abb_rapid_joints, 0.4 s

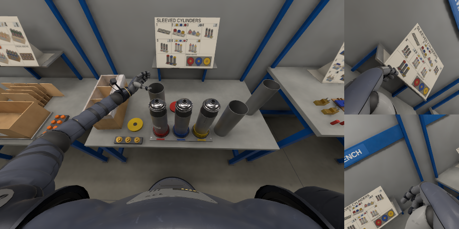R joints 109 82 -59 113 81 -76 99, 497 -362 1472, 62 61 -50, 71 -71 0, 38, tips 15 10 125, 15 83 125, 6 44 74, -10 40 66, -22 39 60. L joints 44 38 -58 70 1 22 145, 683 131 1062, 18 -98 0, -98 -18 -1, 96, tips 15 25 116, 21 -118 117, 4 -118 118, -12 -119 114, -28 -115 94. Torso joints 805. Base. Head 0 55. Camera 122 0 1505, 57 0 -82, 0 -100 0
T_ROB_R: MoveAbsJ [109.2,81.8,-58.9,113.1,81.0,-76.0,99.3], vmax, fine, tool0;
T_ROB_R: g_MoveTo 38.1;
T_ROB_R: Set_thumb [14.6,10.3,124.7];
T_ROB_R: Set_index [14.9,83.1,125.3];
T_ROB_R: Set_middle [6.2,43.7,74.3];
T_ROB_R: Set_ring [-10.1,40.3,66.0];
T_ROB_R: Set_little [-21.6,38.7,59.9];
T_ROB_L: MoveAbsJ [44.1,38.2,-58.1,69.9,0.8,21.6,144.6], vmax, fine, tool0;
T_ROB_L: g_MoveTo 96.0;
T_ROB_L: Set_thumb [14.9,24.6,115.7];
T_ROB_L: Set_index [21.0,-117.8,116.6];
T_ROB_L: Set_middle [3.6,-118.0,118.2];
T_ROB_L: Set_ring [-12.4,-118.9,114.1];
T_ROB_L: Set_little [-27.9,-115.3,93.8];
Set_torso [804.8];
Set_base [0.0,0.0,0.0];
Set_head [-0.1,55.0];

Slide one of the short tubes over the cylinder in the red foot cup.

T_ROB_R: g_MoveTo 38.5;
T_ROB_R: Set_thumb [14.6,10.4,124.7];
T_ROB_R: Set_index [14.9,82.5,125.3];
T_ROB_R: Set_middle [6.2,43.7,74.4];
T_ROB_R: Set_ring [-10.1,40.4,65.4];
T_ROB_R: Set_little [-21.3,38.6,59.9];
T_ROB_L: MoveAbsJ [40.9,31.4,-56.3,58.3,0.7,28.8,138.9], vmax, fine, tool0;
T_ROB_L: g_MoveTo 95.8;
T_ROB_L: Set_thumb [14.9,28.6,113.7];
T_ROB_L: Set_index [21.0,-121.2,114.2];
T_ROB_L: Set_middle [3.6,-122.9,115.2];
T_ROB_L: Set_ring [-12.4,-122.3,111.6];
T_ROB_L: Set_little [-28.9,-118.7,91.4];
Set_base [-0.1,0.0,0.0];
